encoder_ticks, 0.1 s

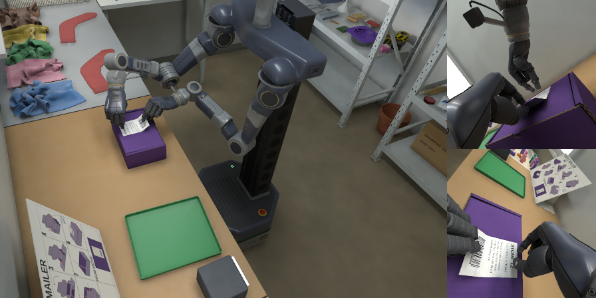R joints 9 53 -25 73 53 -93 -41, 570 -48 109, 2 4 -100, 36 93 5, 2, tips 15 34 124, 16 59 126, 7 43 74, -10 40 66, -21 39 59. L joints -46 18 -19 91 -78 -82 68, 479 -47 102, 72 23 -65, -64 -12 -76, 0, tips 15 -41 124, 17 -52 125, 7 -45 62, -10 -43 56, -22 -41 51. Torso joints 532. Base. Camera 771 1018 1087, -37 -59 -72, -89 45 10
2151,2657,1767,2877,2646,991,1579,2,15,34,124,16,59,126,7,43,74,-10,40,66,-21,39,59,1530,2252,1831,3085,1165,1114,2818,0,15,-41,124,17,-52,125,7,-45,62,-10,-43,56,-22,-41,51,532,0,0,2048

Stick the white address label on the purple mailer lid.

2141,2640,1762,2867,2640,1015,1569,2,15,34,124,16,59,126,7,43,74,-10,40,66,-21,39,59,1530,2251,1831,3085,1165,1114,2818,0,16,-49,121,19,-42,121,7,-45,62,-10,-43,56,-21,-41,51,532,0,0,2048
